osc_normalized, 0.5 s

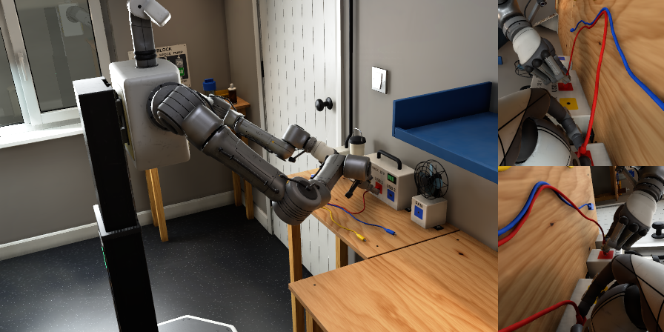R 751 -136 41, 70 0 -71, 0 100 0, 3, tips 17 36 122, 20 63 123, 7 49 68, -11 47 60. L 755 64 45, 76 -6 -65, -1 100 -9, 1, tips 18 -39 122, 20 -63 124, 7 -49 67, -12 -47 60. Camera -212 -1528 845, 32 87 -38, 93 -37 -7

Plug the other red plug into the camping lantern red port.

[-0.050, 0.003, 0.006, 0.006, 0.002, 0.003, 1.00, 0.000, 0.000, 0.000, 0.000, 0.000, 0.000, 0.000, 0.000, 0.000, 0.000, 0.000, 0.000, 0.003, 0.002, -0.002, 0.000, 0.000, 0.000, 1.00, 0.000, 0.000, 0.000, 0.000, 0.000, 0.000, 0.000, 0.000, 0.000, 0.000, 0.000, 0.000]
